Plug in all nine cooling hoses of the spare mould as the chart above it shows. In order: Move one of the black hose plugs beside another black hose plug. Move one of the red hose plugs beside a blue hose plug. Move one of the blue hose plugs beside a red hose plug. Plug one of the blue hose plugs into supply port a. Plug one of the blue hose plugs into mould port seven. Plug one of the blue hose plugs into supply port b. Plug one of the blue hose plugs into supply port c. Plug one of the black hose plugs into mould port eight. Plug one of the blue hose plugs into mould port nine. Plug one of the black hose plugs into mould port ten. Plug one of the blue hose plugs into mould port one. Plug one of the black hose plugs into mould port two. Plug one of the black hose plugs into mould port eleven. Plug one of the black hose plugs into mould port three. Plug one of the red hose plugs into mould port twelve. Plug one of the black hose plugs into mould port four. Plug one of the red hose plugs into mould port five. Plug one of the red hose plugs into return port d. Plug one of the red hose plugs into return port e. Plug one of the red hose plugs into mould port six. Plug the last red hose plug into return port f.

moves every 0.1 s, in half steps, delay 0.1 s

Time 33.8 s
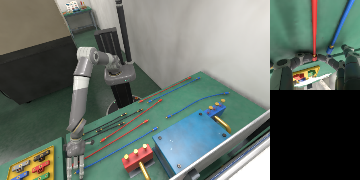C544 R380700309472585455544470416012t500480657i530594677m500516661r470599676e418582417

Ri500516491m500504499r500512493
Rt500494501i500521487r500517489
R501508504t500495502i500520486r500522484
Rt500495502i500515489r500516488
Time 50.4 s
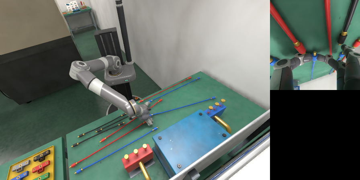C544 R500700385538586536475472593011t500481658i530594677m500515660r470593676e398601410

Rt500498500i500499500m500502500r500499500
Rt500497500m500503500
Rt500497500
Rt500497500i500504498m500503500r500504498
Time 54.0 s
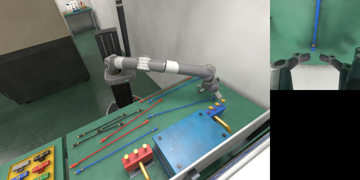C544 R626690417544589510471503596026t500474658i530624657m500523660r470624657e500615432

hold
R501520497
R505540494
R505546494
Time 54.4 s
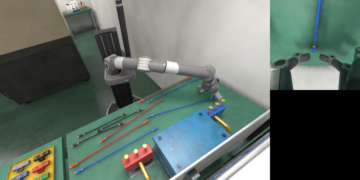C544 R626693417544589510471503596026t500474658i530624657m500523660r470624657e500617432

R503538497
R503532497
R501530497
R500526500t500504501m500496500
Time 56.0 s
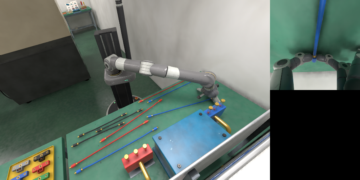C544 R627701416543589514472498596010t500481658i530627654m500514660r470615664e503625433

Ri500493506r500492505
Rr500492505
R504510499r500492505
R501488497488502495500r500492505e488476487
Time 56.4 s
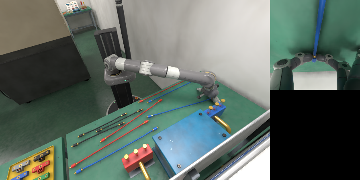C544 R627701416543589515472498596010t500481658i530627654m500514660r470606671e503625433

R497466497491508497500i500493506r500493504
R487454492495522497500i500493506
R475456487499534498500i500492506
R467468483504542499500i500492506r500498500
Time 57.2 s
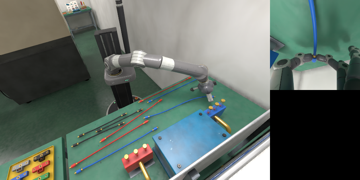C544 R618690411546589497516495599010t500481658i530611667m500514660r470596675e491604429

R461480483510550497500i500492505
R460480481510550497500i500492505
R461480483508552498500i500491504
R463480482507552496500
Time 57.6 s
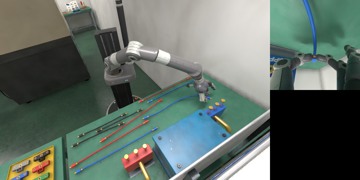C544 R608685406545588484556486582010t500481658i530600674m500514660r470595676e486591433

R463480482506550494500e488458529
R467484477505546494500
R477490474505538494500
R495498470503524497500
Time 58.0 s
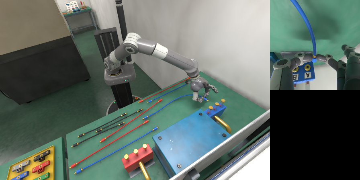C544 R600681401541587472581479555010t500481658i530595676m500514660r470595676e484581439

R505502463500512500500
R508504472500506500500t500517490i500499501m500474484
Rt500514492i500496502m500479488r500497501
Rt500510494i500494503m500484491r500494502
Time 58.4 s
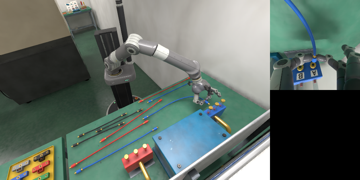C544 R601681395539587469585478547010t500481658i530595676m500514660r470595676e485583439

R500498500t500508495i500497501m500487493r500496501
Ri500501500r500501500
Ri500503499
R499498498
R501496491
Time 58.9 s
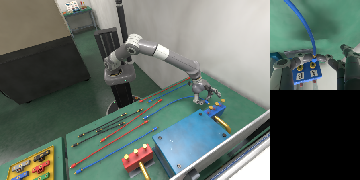C544 R601681395540586469585478547010t500481658i530592677m500514660r470592677e486583440

R503496484i500501499r500501499
R505494482502502499500
R507496481
R507500481
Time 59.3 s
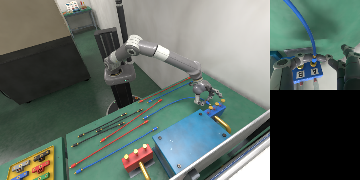C544 R602681392540587469586478547010t500481658i530593677m500514660r470593677e486585438

R507504483
R506502486
R505500490
Rt500509495i500501500m500485492r500501500
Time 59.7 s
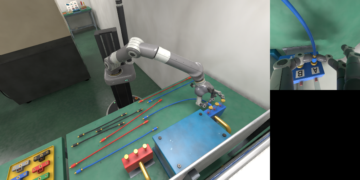C544 R603681388539587470586477546010t500481658i530594676m500514660r470594676e487588437

Rt500511494m500483490
Rt500513493m500480488
Rt500515491m500477485
Rt500517489m500474482
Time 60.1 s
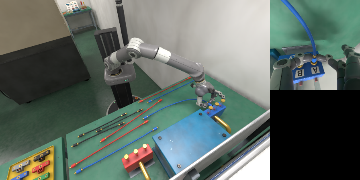C544 R604681388539587469586477546010t500481658i530595676m500514660r470595676e487588436

R502498493500498500500t500518489m500473481
R505498490
R507500487500498500500
R507500483
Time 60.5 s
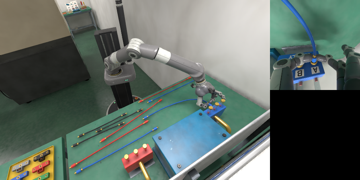C544 R604681387539587470585477547010t500481658i530595676m500514660r470595676e488589436

R510500480
R512500477
R509500482
hold
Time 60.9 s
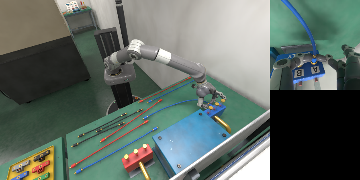C544 R605681386539587470585477547010t500481658i530595676m500514660r470595676e488590435

hold
R504500492
R500500500t500514492m500478486
R498500501t500505497m500492496
Rt500499500m500501500
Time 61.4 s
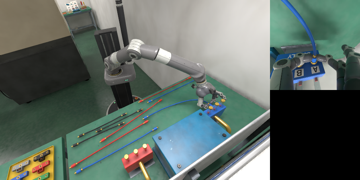C544 R605681386540587470585477547010t500481658i530595676m500514660r470595676e488589436

Rt500497500m500502500
Rt500496500m500503500
Rt500496500
Rt500498500m500502500
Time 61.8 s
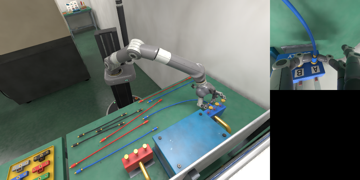C544 R605681386540587470585477547015t500478658i530595676m500517660r470595676e488589435

Rt500500499
R499496503t500498500i500504498m500505500r500504498
R490480507i500516491m500505500r500516492
R477462514500502500500i500520489r500520489
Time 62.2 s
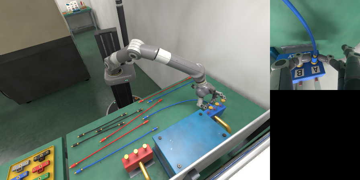C544 R604681386540587470585477547019t500476657i530595676m500518660r470595676e488589435

R456460514499508503500i500520488r500521486
R438472511499516504500i500515489m500501500r500514489
R422490504499524504500
R408506500498530507500r500505495
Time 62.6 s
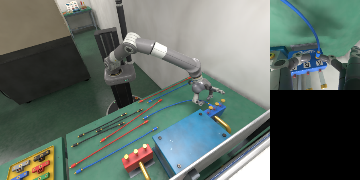C544 R595674389537587467588479542025t500475657i530619662m500523660r470619662e481579440

R396514497499536509500i500505496r500503497
R392516496499540511500
R389514493499540511500e477470528
R389512493499540511500
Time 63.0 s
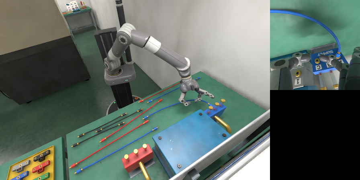C544 R576675388525588459596482521026t500474658i530622659m500523660r470624658e475569448

R387512494501540510500
R389510495501540510500
R389510495501540510500
R389514495501540510500
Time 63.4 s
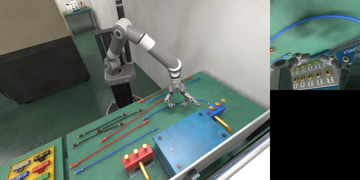C544 R547678386504589454599489488026t500474658i530625657m500523660r470624657e470563453

R389518493504540511500
R391522493506540511500
R391526493505538509500
R393528494505538509500
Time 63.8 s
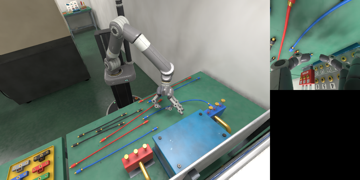C544 R522682385485589458591496458026t500474658i530625657m500523660r470624657e466560455

R404528495504534507500
R418526494504530507500
R438520497504522505500
R461512498501514504500
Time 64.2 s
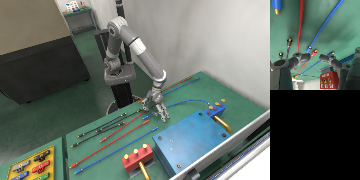C544 R500688384470589466577502436026t500474658i530625657m500523660r470624657e464560453

R479506498501508502500
R492504501
R496502499
hold
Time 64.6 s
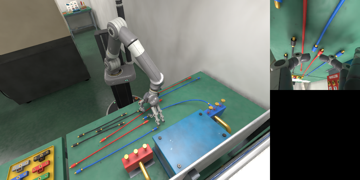C544 R494690383467589469572503431026t500474658i530625657m500523660r470624657e463560452

hold
hold
R500510500500508500500
R500524500500516500500
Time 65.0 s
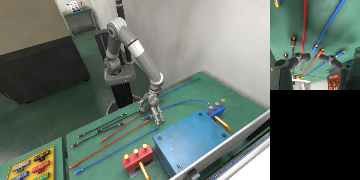C544 R494691383467589470572503430026t500474658i530625657m500523660r470624657e463560451

R500532500500518500500
R502532499500518500500
R501530497500512500500
R501526496
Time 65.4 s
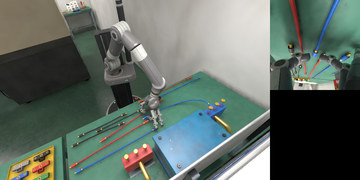C544 R494697384463589474563503422026t500474658i530625657m500523660r470624657e467565447

R499516498
hold
Rt500502500m500497499
Rt500507497i500495505m500488494r500497503
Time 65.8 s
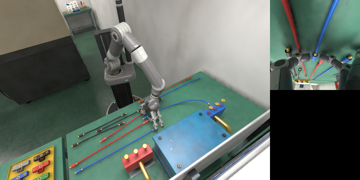C544 R494700383464589474561501421026t500474658i530627655m500523660r470624657e469566446

Rt500514494i500493506m500478489r500494505
Rt500518491m500474485r500492506
Rt500513494i500493506m500483492r500492506
Rt500493504i500499501m500515509r500506495
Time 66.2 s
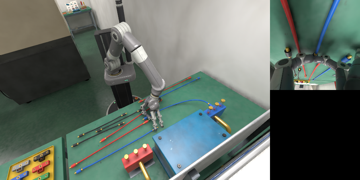C544 R494700383464590473561501421000t500486653i530625656m500505651r470618662e468566446

Rt500492505r500507495
Rr500507494
Rm500511507r500503498
Ri500498502m500510507
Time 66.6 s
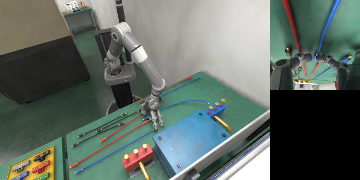C544 R494699383464589474561502421011t500479657i530626656m500514655r470623658e469566446

Rm500511507
Rm500510508
R498516501t500503500i500499501m500505505
R497526499t500506498i500497503m500498502r500498502
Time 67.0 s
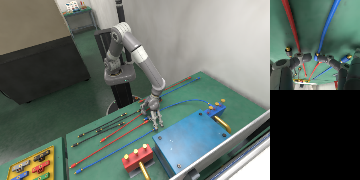C544 R495699383464589474561502421015t500478658i530625656m500516656r470625657e469566446

R496530501t500510495i500494505m500492498r500495505
R494528502t500514492i500491508m500485495r500492507
Rt500516491i500491508m500483493r500492507
Ri500492507m500486495r500492506
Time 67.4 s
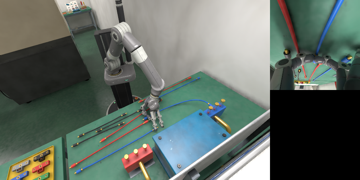C544 R495701383466590472561499421000t500486655i530627655m500506650r470619662e469566446

Rt500515493i500490509m500486496r500492506
Ri500489509r500493505
Rt500516492i500489509m500484494r500492505
Rt500516491i500490508m500482491r500494504
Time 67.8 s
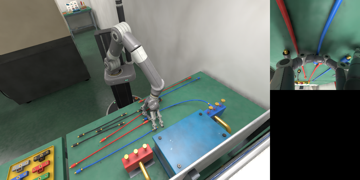C544 R495701383467590471561497421000t500488656i530625657m500506653r470613666e469566446

Ri500493506m500483492r500494504
Rt500514493i500493506m500485494r500493505
Rt500512493m500487495r500494504
Rt500513492m500486494r500497502
